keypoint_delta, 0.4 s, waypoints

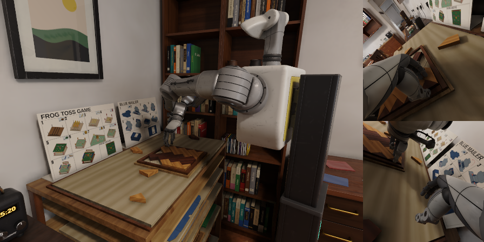R -35 343 1393, -3 100 -2, -83 -4 -56, 54, tips 13 16 134, 26 85 136, 7 86 136, -11 43 71. L -70 392 1133, -2 100 -3, 44 4 90, 36, tips 14 -24 134, 26 -77 135, 7 -77 135, -11 -43 70. Base. Camera 449, 0 22 98, 100 -1 0

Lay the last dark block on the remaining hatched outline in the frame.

R555506487490500505511500493t500500500i500500500m500499500r500500500 L500472497502501506498501498t500500500i500501500m500501500r500500500 B500500500
